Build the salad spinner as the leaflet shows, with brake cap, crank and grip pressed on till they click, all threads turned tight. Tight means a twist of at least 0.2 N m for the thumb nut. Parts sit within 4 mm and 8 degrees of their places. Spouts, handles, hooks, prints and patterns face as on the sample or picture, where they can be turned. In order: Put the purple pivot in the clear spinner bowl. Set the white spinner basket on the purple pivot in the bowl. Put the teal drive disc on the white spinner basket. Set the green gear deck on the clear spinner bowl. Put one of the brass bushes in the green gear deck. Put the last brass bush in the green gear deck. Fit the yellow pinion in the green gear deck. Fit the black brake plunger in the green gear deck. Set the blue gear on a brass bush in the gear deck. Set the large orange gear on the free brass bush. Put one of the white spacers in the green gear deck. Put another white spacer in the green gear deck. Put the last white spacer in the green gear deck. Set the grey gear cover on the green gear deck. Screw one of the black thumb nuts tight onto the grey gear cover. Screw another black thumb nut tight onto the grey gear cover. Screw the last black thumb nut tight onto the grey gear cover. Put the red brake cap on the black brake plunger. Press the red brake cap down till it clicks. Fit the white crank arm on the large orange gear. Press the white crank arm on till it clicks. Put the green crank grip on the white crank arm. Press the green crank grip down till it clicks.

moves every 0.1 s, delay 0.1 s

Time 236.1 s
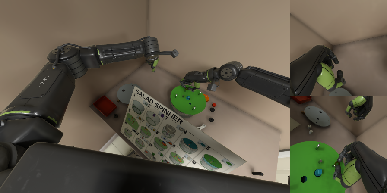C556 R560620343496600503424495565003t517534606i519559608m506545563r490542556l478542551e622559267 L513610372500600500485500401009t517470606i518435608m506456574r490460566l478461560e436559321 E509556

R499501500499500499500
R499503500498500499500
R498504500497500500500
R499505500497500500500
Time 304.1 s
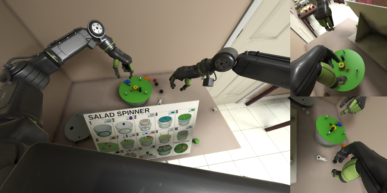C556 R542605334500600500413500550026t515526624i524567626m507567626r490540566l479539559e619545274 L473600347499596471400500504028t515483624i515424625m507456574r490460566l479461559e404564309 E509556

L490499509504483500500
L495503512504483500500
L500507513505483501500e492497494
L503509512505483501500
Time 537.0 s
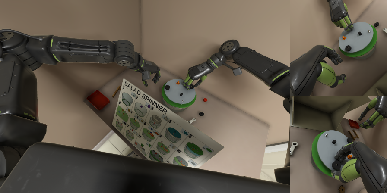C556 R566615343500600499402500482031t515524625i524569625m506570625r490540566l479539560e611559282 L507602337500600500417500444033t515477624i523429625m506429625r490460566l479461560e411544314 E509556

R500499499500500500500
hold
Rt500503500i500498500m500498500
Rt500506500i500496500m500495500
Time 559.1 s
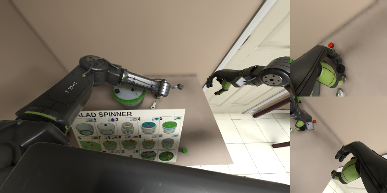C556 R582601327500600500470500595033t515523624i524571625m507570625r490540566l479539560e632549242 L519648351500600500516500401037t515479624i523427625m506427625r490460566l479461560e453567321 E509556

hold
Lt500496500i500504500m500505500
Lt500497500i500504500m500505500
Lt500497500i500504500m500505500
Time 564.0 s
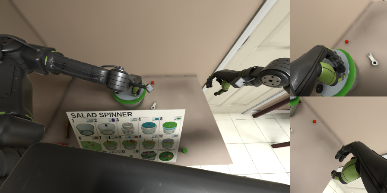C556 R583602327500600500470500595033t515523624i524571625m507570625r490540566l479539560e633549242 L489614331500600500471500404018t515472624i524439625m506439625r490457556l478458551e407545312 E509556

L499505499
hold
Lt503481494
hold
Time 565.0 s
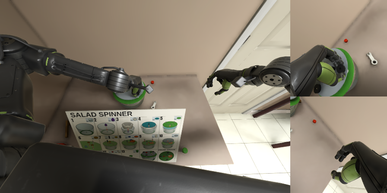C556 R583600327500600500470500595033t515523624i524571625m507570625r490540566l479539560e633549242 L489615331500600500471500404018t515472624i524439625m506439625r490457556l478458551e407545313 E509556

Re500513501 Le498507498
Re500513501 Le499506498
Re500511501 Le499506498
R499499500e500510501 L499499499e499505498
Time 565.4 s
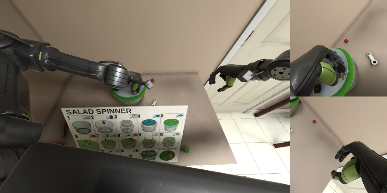C556 R583594327500600500470500595033t515523624i524571625m507570625r490540566l479539560e633547242 L489608331500600500471500404018t515472624i524439625m506439625r490457556l478458551e406541312 E509556

R499499500e500506501 L499500499e500503499
R499499499
L499499499
hold
hold
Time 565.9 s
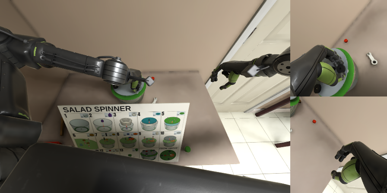C556 R583591327500600500470500595033t515523624i524571625m507570625r490540566l479539560e633547242 L489605331500600500471500404018t515472624i524439625m506439625r490457556l478458551e406539311 E509556

L499499499500514500500
L499500499500528500500
L498500500500538501500
L498500499500543501500t500482495i498509497m499510495e481491484
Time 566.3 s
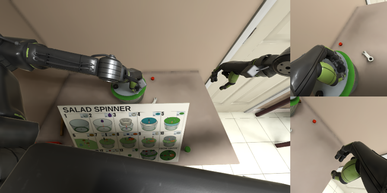C556 R583591327500600500470500595033t515523624i524571625m507570625r490540566l479539560e632547242 L489605331500600500447500415018t517472624i524438625m506439625r490457556l478458551e401540308 E509556

L499500499500540500500
L499500499500535500500
L499500500500533500500
L499500500500533500500e501497501
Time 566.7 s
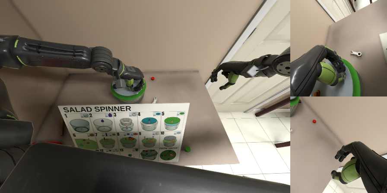C556 R583591327500600500470500595033t515523624i524571625m507570625r490540566l479539560e633547242 L489605331499600500410499457018t517472624i524438625m505440625r490457556l478458551e396537304 E509556

L499500499500532500500
L499500499500532500500t498482494
L498500499500538500500
L498500499500543500500
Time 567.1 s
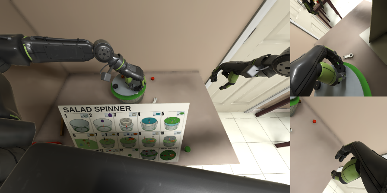C556 R583591327500600500470500595033t515523624i524571625m507570625r490540566l479539560e633547242 L489605331499600500400499504018t516472624i524438625m505440625r490457556l478458551e397539305 E509556

L499500499500546500500e526512519
L499500499500548501500
L499500499500549501500
L499500499500548500500e539507519
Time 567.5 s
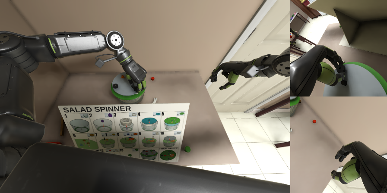C556 R583591327500600500470500595033t515523624i524571625m507570625r490540566l479539560e633547242 L489605331500600500425500566018t515471624i524438625m505439625r490457556l478458551e407545313 E509556

L499500499500548500500
L498500499501548501500e541498514
L499500499501543501500
L499500500500536501500
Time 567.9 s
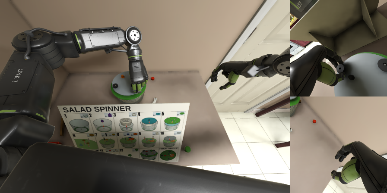C556 R583591327500600500470500595033t515523624i524571625m507570625r490540566l479539560e632546242 L489605331500600500486500599018t515471624i524438625m505439625r490457556l478458551e424546320 E509556

L499500500500523500500
hold
L498500499501502500500
hold
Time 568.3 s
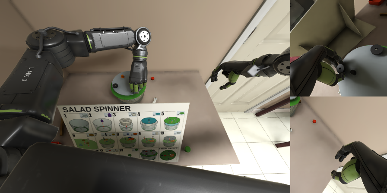C556 R583590327500600500470500595033t515523624i524571625m507570625r490540566l479539560e632546242 L489605331500600500514500599018t515472624i524438625m505439625r490457556l478458551e431546322 E509556

Lt500485496i498508498m500508497
Lt500494499i499503499m500503499
Lt500501500i500499500m500499500
L499500500t500502500i500497500m500497500
Lt501504500i500495500m500496500
Lt501505500i500493500m500493500r500501504l501502502
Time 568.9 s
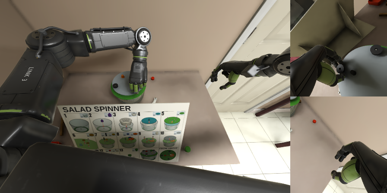C556 R583590327500600500470500595033t515523624i524571625m507570625r490540566l479539560e632546242 L489605331500600500514500599022t514474624i524437625m505437625r490457556l478458551e431546322 E509556

Lt501502500m501493500l501503503
Lm501496500r500502507l500501505
L499499499500499500500t500499500l500500504
L499499499500489500500r500499503l500500502e494499499
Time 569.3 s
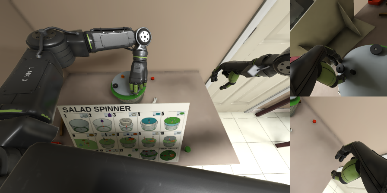C556 R583590327500600500470500595033t515523624i524571625m507570625r490540566l479539560e632546242 L489605331500600500514500599032t515477624i524430625m506430625r490459561l479461554e431546321 E509556

L499499499500475500500r500500502l500500502
L498499499500463499500r500500502e472499493
L498500499500456499500r500501502l500500502
L499498499500453499500
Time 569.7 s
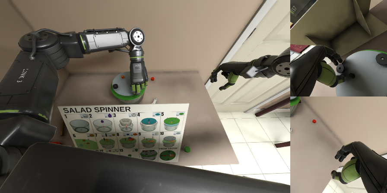C556 R583591327500600500470500595033t515523624i524571625m507570625r490540566l479539560e632547242 L489606331499600500481500598032t515477624i524430625m506430625r490459565l478461558e424547320 E509556

L499498499500453499500l501500501e460497483
L499499499500452499500l501500501
L499499500501452499500e465491480
L499499499501453499500
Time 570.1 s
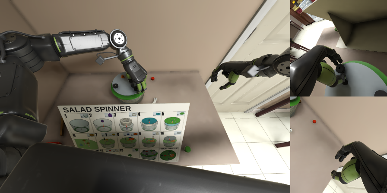C556 R583591327500600500470500595033t515523624i524571625m507570625r490540566l479539560e633547242 L489605331499600500422500562032t515476624i524430625m506430625r490460566l479461559e408545313 E509556

L500498499500454499500
L500498499500459499500e486477486
L500498499500465499500
L500498499500469499500e499476493
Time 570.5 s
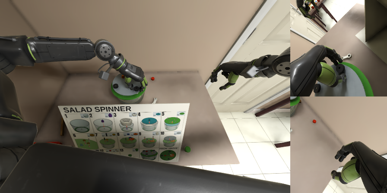C556 R583591327500600500470500595033t515523624i524571625m507570625r490540566l479539560e633547242 L489606331499600500400499501032t515476624i524430625m506430625r490460566l479461560e398539305 E509556

L500500499500470499500e500485496
L500499499500471500500e498502499
L499499500500470500500e495517501
L499499500500468500500e499528505
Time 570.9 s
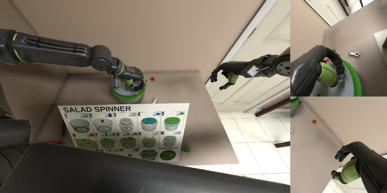C556 R583591327500600500470500595033t515523624i524571625m507570625r490540566l479539560e633547242 L489605331499600500409500458032t515476624i524430625m506430625r490460566l479461560e397533303 E509556

L499499500500461499500e504532509
L499499501501456499500
L500498500501459499500
L501497500501468499500
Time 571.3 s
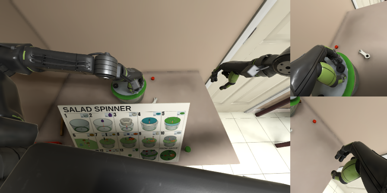C556 R583591327500600499470501595033t515523624i524571625m507570625r490540566l479539560e633546242 L489605331500600500445499416032t515476624i524430625m506430625r490460566l479461560e399544307 E509556

L500499499500482500500
hold
hold
hold
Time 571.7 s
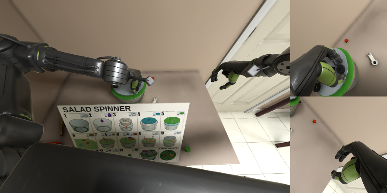C556 R583591327500600500470500595033t515523624i524571625m507570625r490540566l479539560e632546242 L489605331500600500473500404032t515476624i524430625m506430625r490460566l479461560e405544311 E509556

hold
hold
L500500499
hold
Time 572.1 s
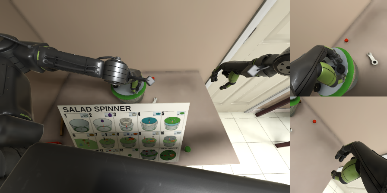C556 R583590327500600500470500595033t515523624i524571625m507570625r490540566l479539560e633546242 L489605331500600500473500404032t515476624i524430625m506430625r490460566l479461560e405544312 E509556

L499500499
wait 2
Lt500496500i500504500m500504500
L499499498
Lt500496500i500504500m500504500
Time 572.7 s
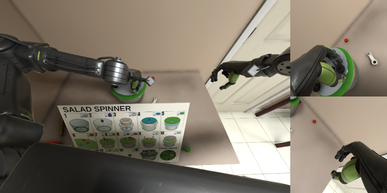C556 R583590327500600500470500595033t515523624i524571625m507570625r490540566l479539560e633546242 L489605331500600500473500404028t515474624i524432625m506432625r490460566l479461560e406544312 E509556

Lt500496500i500504500m500504500
Li500504500m500504500
Lt500501500i500505500m500505500
Lt500499500i500501500m500501500
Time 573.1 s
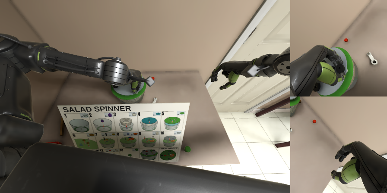C556 R583590327500600500470500595033t515523624i524571625m507570625r490540566l479539560e633546242 L489605331500600500473500404021t515473624i524437626m506436626r490460566l479461560e406545312 E509556

L499499499500502500500t500491498i499503499m500503498r500500499l500500499
L499499499500515500500t501482495i499505498m500505497r500500497l500500497
L499500500500529500500t502479493i499508497m500508496
L498500500500538500500t501481494m500509497r500500497l501500497e473496481
L498500499500541500500t501481494i499509497r500500497e479488483
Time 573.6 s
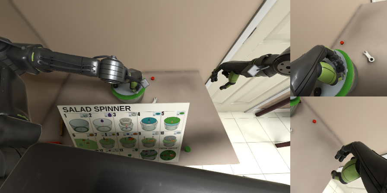C556 R583590327500600500470500595033t515523624i524571625m507570625r490540566l479539560e632546242 L489605331500600500453500412018t516470624i524437625m506436625r490460563l479461557e400545308 E509556

L499500499500540500500r500500497l501499498
L499500499500538500500t500482494m500510496r500500497l500499498
L499500499500535500500
L499500499500534500500r500499497l500500498
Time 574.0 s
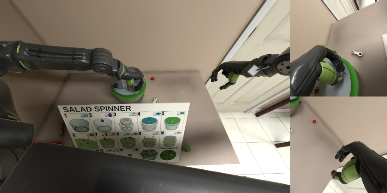C556 R583590327500600500470500595033t515523624i524571625m507570625r490540566l479539560e633546242 L489605331500600500412500453018t516470624i524438625m506437625r490460560l479460554e395541303 E509556

L499500499500536500500e508504507
L500500499500537500500l500499498
L500500499500540500500r499499499
L499500499500547500500
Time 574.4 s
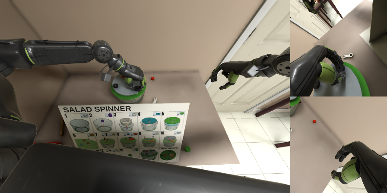C556 R583591327500600500470500595033t515523624i524571625m507570625r490540566l479539560e633547242 L489606331500600500400500502018t516470624i524438625m507437625r490459557l479459552e397543306 E509556

L499500499500552500500e533510522
L500500498500553501500t500481494r500499499
L500500498500553501500
L499500498500553501500e546503520
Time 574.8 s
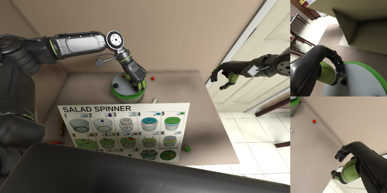C556 R583591327500600500470501595033t515523624i524571625m507570625r490540566l479539560e633546242 L489605331500600500427500568018t516470624i524438625m507437625r490458557l478459551e409548314 E509556

L499500498500550501500
L499500498501543501500
L499500499501531501500e526499507
L499500499500515501500
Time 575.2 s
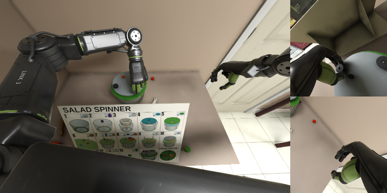C556 R583591327500600500470500595033t515523624i524571625m507570625r490540566l479539560e632547242 L489605331501600499489501599018t516470624i524438625m507437625r490458556l478459551e426549320 E509556

hold
hold
hold
Lt500490497i499504499m499505498
L498500499501500500500t501500500i500501500m500501500
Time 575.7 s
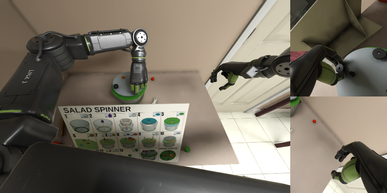C556 R583591327500600500470500595033t515523624i524571625m507570625r490540566l479539560e632547242 L489606331500600499503501600018t516470624i524438625m507437625r490458556l478459551e429549321 E509556

Lt500502500i500498500m500498500
Lt500504500i500496500m501496500
Li500495500m500495500
L499499500m500497500
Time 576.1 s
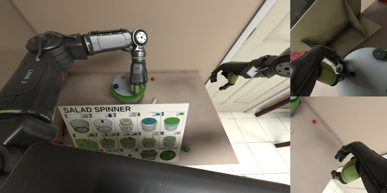C556 R583591327500600500470500595033t515523624i524571625m507570625r490540566l479539560e632547242 L489606331500600500503500600023t516473624i524436625m507434625r490458556l478459551e429549321 E509556

Lt500501500i500497500m500498500r500500503l500501502
Lt499501500m500499500r500501504l500502505
L499499499500492500500r500500505l500501504
L499499499500477500500i499499500r500501505
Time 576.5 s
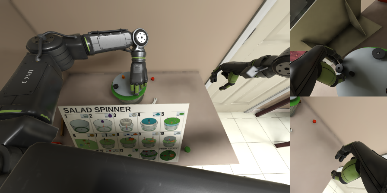C556 R583591327500600500470500595033t515523624i524571625m507570625r490540566l479539560e632547242 L489606331500600500503500600029t516475624i524431625m507431625r490458559l478460554e429549321 E509556

Re500500500 L498499499500463500500r500500503l501500502e471500492
L498499499500454499500r500500502
L498499499501449499500r500500502l500500502e458496483
L499499499501448499500l500500502
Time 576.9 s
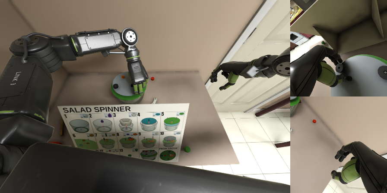C556 R583591327500600500470500595033t515523624i524571625m507570625r490540566l479539560e632546242 L489606331499600500455500589030t515476624i523430625m507431625r490458563l479460557e418549318 E509556

L499499500500448499500
L499498500500447499500r500501501e464489477
L500498500500452499500l501500501
L500498499500459499500r500501501e482479485
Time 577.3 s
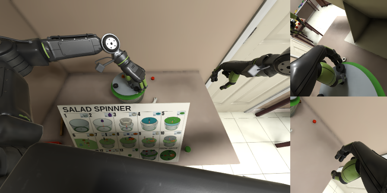C556 R583590327500600500470500595033t515523624i524571625m507570625r490540566l479539560e633546242 L489605331499600500405499532030t515476624i523430625m507431625r490459565l478460559e401545309 E509556

L500499499500464499500
L500499499501466499500
L499500498500468500500
L499498499500468500500e499502499
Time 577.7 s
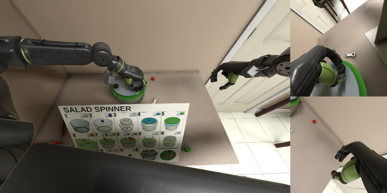C556 R583591327500600500470500595033t515523624i524571625m507570625r490540566l479539560e633546242 L489606331500600500403500476030t515476624i523430625m507431625r490460566l479460559e396538304 E509556

L500499500500467500500e500519503
L500499500500461499500e504531507
L499498501501456499500e511533512
L499498501501457499500
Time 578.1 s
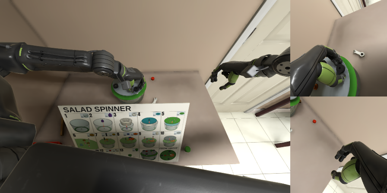C556 R583591327500600500470500595033t515523624i524571625m507570625r490540566l479539560e633546242 L489606331499600499426499432030t515476624i523430625m507431625r490460566l479460560e396544305 E509556

L500498500500461499500
L500498499500475500500
L500500499501490500500
hold
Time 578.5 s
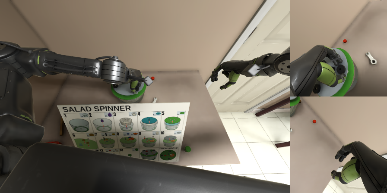C556 R583590327500600500470500595033t515523624i524571625m507570625r490540566l479539560e632546242 L489605331500600500471500404030t515476624i523430625m507431625r490460566l479460560e404549311 E509556

hold
L499499498499500501500t500501500i500502500m500503500
L499498496i500503500m500504500
Li500503500m500504500
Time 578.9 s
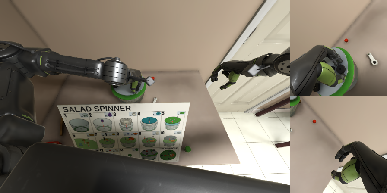C556 R583590327500600500470500595033t515523624i524571625m507570625r490540566l479539560e633546242 L489605331500600500473500404030t515476624i523431625m507431625r490460566l479460560e405549311 E509556

Li500503500m500504500
Li500504500m500504500
Lm500502500
Li500504500m499499500
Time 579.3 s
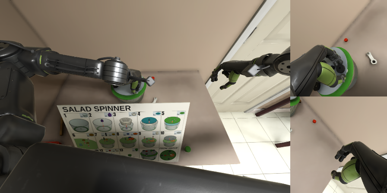C556 R583590327500600500470500595033t515523624i524571625m507570625r490540566l479539560e633546242 L489605330500600500473500404027t515477624i523435625m507436625r490460566l479460560e405549311 E509556

L499499499500503500500i500504500
L499500499500515500500t501497500i500499500m500502500
L499500499500529500500t501491499i500502499m500505499r500500498l500500499
Re500501501 L498500499500540500500t502484496i499505498m500508497r500500497l500500497e474494481
